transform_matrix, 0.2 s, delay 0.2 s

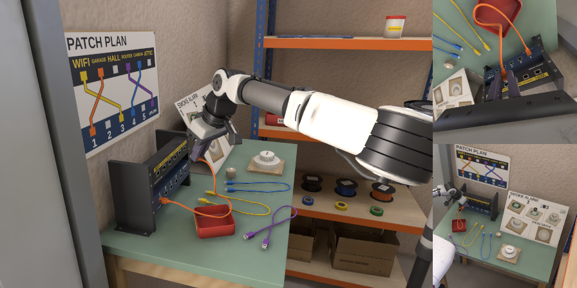R 768 81 1095, 43 -14 -89, 31 95 0, 12. Camera 476 733 1407, 32 -87 -37, -94 -35 0
matrix: -0.847 0.312 0.432 0.768 0.277 0.950 -0.143 0.081 -0.455 -0.002 -0.891 1.095; gripper: 0.012

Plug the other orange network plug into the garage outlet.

matrix: -0.890 -0.040 0.455 0.803 -0.037 0.999 0.015 0.103 -0.455 -0.003 -0.891 1.069; gripper: 0.000
